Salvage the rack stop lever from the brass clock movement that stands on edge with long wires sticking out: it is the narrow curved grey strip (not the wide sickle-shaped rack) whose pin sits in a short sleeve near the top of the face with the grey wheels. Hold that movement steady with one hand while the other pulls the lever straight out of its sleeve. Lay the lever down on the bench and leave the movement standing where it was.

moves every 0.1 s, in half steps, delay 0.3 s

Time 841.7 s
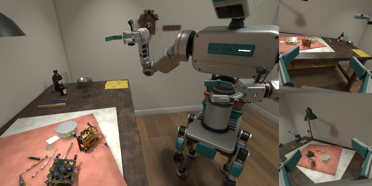C524 R467519464438507422422494562144e521588556 L572564385403507521521500598144e712565335

hold
Re497504493
Re494512481
Re491518469
R498502496500500500464e490516467 L499500498500500500460
R489510481505500496500e484496488 L496498495499500498460
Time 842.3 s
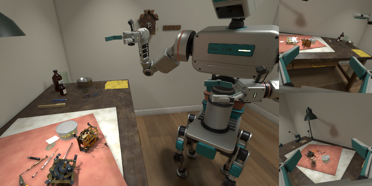C524 R467519465438507422422494562144e521588556 L572564385403507521521500598144e712565334

R478520460508498492500e476472500 L491496489499498494460
R465532430513498485500 L485492480500498489460
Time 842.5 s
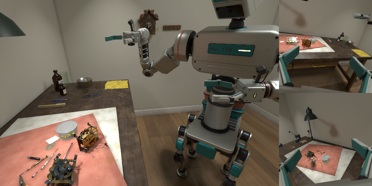C524 R467519465438507422422494562144e521589553 L572564385403507521521500598144e712565334

R458542409516498482500 L481490476498496486460
R456548395520500480500 L479488472497496484460
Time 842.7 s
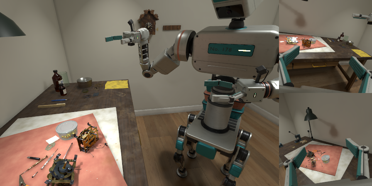C524 R466520464438507422422494562109e520590551 L572564384403507521521500598137e712565334

R455552389522502480500e426400487 L477488473496496482460
R461548397521504482500e430396481 L481490476498496481460
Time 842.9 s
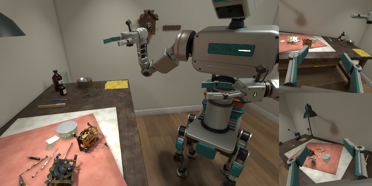C524 R464522459439512422421495561108e517586552 L571563383403510521521499598097e710561333

R467540410517504484500 L482492479499496483468
R473534420515504485500 L486492482498496486500
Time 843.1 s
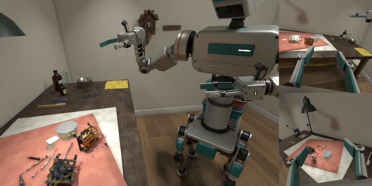C524 R460526450440520423421496561108e511579552 L569562381403514520520499598059e708556331

R477528434512504488500 L488492488497498488500
R482524445509506491500 L489494490498498490500
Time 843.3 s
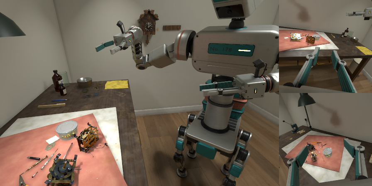C524 R456530440441529425421497561108e504570550 L567561379404519518518499598029e706550329

R484520454508506492500e473454468 L491496491499498492500
R485518456508506492500e473486449 L491496491499498492500
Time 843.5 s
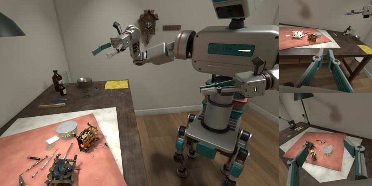C524 R454534433441535427422497562108e500560549 L566561377404524517517498598012e704545328

R487516455508504492500 L491494491499498492500
R485522441509508490500 L491492489499498492500
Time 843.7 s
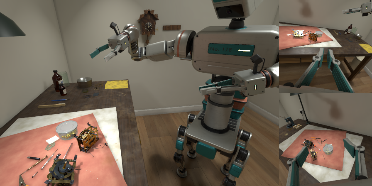C524 R452536428441539430423497563108e497552547 L565560376405527516517499599012e702541328

R480528421511512486500 L487492486499496487500
R481530403515516485500e465502360 L484492483498496486500
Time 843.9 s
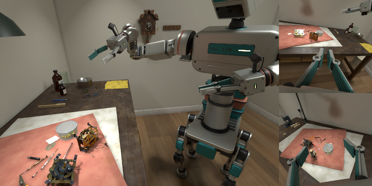C524 R450537425440542432424498565108e494550543 L564560375406529516516499599012e701539327

R486528404513518485500e469460380 L484490483498496486500
R488524413511520486500e475430404 L485492487498496486500
